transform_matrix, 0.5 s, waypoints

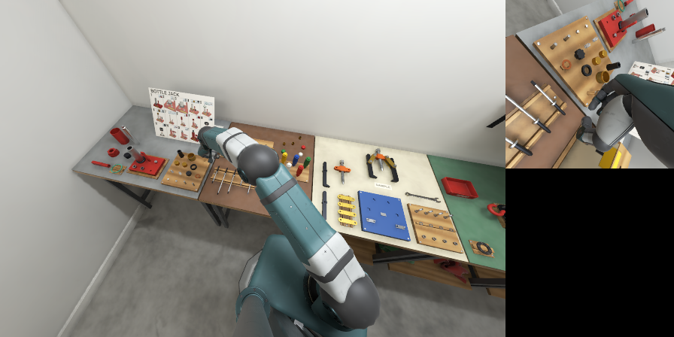R 397 609 134, 34 -26 -90, -14 94 -33, 7, tips 18 31 106, 18 63 108, 6 43 74. Base. Head 25 58. Camera 3 202 859, 49 22 -84, 42 -91 0
matrix: -0.930 -0.139 0.339 0.397 -0.236 0.935 -0.264 0.609 -0.280 -0.325 -0.903 0.134; gripper: 0.007; thumb: 0.018 0.031 0.106; index: 0.018 0.063 0.108; middle: 0.006 0.043 0.074
base: 0.000 0.000 0.000
head: 0.428 1.005

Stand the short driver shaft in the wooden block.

matrix: -0.901 -0.219 0.376 0.367 -0.325 0.913 -0.247 0.617 -0.289 -0.345 -0.893 0.060; thumb: 0.017 0.031 0.107; index: 0.017 0.063 0.108; middle: 0.006 0.043 0.075
head: 0.425 1.003
